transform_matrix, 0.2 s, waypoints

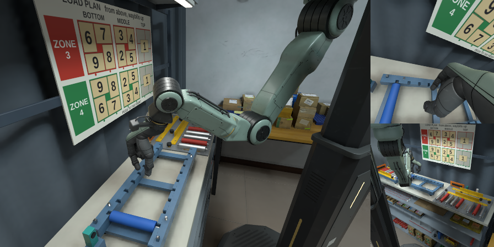R 135 602 1017, -19 1 -98, 90 40 -17, 20, tips 20 29 149, 20 84 150, 8 53 88, -13 49 79. Base. Camera -343 676 1385, 83 -38 -41, -41 -91 2
matrix: -0.387 0.902 -0.193 0.135 0.918 0.396 0.014 0.602 0.090 -0.172 -0.981 1.017; gripper: 0.020; thumb: 0.020 0.029 0.149; index: 0.020 0.084 0.150; middle: 0.008 0.053 0.088; ring: -0.013 0.049 0.079
base: 0.000 0.000 0.000

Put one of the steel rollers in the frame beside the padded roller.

matrix: -0.744 0.658 -0.113 0.166 0.665 0.746 -0.033 0.554 0.063 -0.099 -0.993 1.025; middle: 0.008 0.052 0.090; ring: -0.013 0.048 0.078
base: 0.000 0.000 0.001
